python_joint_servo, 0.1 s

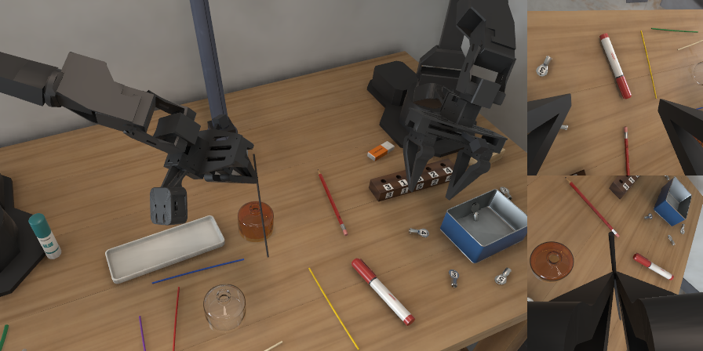R joints 61 0 107 25 36 94, 243 -33 189, 8 66 -75, 72 48 50, 2. L joints 35 -11 117 16 48 -166, 349 217 175, 25 -43 -87, -27 -89 36, 66. Camera 721 -208 702, -66 27 -70, 38 92 0
right.servo_j([1.068, -0.003, 1.869, 0.434, 0.630, 1.643])
right.gripper.move(0.002)
left.servo_j([0.609, -0.193, 2.039, 0.280, 0.834, -2.900])
left.gripper.move(0.066)

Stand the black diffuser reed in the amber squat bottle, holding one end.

right.servo_j([1.042, -0.068, 1.935, 0.737, 0.584, 1.689])
right.gripper.move(0.000)
